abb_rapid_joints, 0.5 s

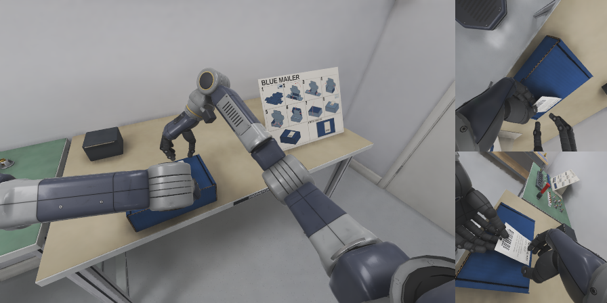R joints 2 79 -34 47 71 -97 -52, 593 0 986, 0 0 -100, 5 100 0, 36, tips 15 21 125, 21 72 125, 4 72 125, -12 73 122, -27 75 109. L joints 16 100 -91 108 58 -86 -86, 511 19 979, 98 -4 -21, 21 1 98, 0, tips 16 -42 123, 21 -53 123, 4 -52 120, -13 -62 122, -28 -64 109. Torso joints 490. Base. Camera 118 -23 1363, 75 -20 -63, -26 -97 0
T_ROB_R: MoveAbsJ [2.3,79.5,-33.6,47.0,70.6,-97.4,-51.7], vmax, fine, tool0;
T_ROB_R: g_MoveTo 35.9;
T_ROB_R: Set_thumb [15.2,21.4,124.6];
T_ROB_R: Set_index [20.7,72.4,125.0];
T_ROB_R: Set_middle [4.1,72.1,125.0];
T_ROB_R: Set_ring [-12.0,72.7,121.6];
T_ROB_R: Set_little [-27.3,74.8,109.0];
T_ROB_L: MoveAbsJ [16.1,99.6,-91.3,108.5,57.7,-85.9,-86.4], vmax, fine, tool0;
T_ROB_L: g_MoveTo 0.0;
T_ROB_L: Set_thumb [15.8,-41.5,123.1];
T_ROB_L: Set_index [20.8,-53.1,122.7];
T_ROB_L: Set_middle [4.3,-51.8,120.3];
T_ROB_L: Set_ring [-12.9,-61.8,121.9];
T_ROB_L: Set_little [-27.7,-63.7,109.1];
Set_torso [490.2];
Set_base [0.0,0.0,0.0];

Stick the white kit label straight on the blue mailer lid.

T_ROB_R: MoveAbsJ [-0.5,75.8,-34.7,49.6,68.7,-93.9,-49.3], vmax, fine, tool0;
T_ROB_R: g_MoveTo 35.8;
T_ROB_R: Set_thumb [15.3,21.4,124.6];
T_ROB_R: Set_index [20.7,72.5,125.0];
T_ROB_R: Set_middle [4.1,71.4,124.7];
T_ROB_R: Set_ring [-12.0,72.6,121.7];
T_ROB_R: Set_little [-27.3,74.5,109.0];
T_ROB_L: MoveAbsJ [15.9,100.4,-91.7,108.9,58.4,-86.2,-85.2], vmax, fine, tool0;
T_ROB_L: Set_thumb [17.2,-50.8,120.0];
T_ROB_L: Set_index [21.0,-49.0,120.9];
T_ROB_L: Set_middle [4.7,-48.9,118.9];
T_ROB_L: Set_ring [-12.9,-61.7,122.0];
T_ROB_L: Set_little [-27.8,-63.6,109.1];
Set_torso [489.3];
Set_base [0.3,-0.1,0.0];
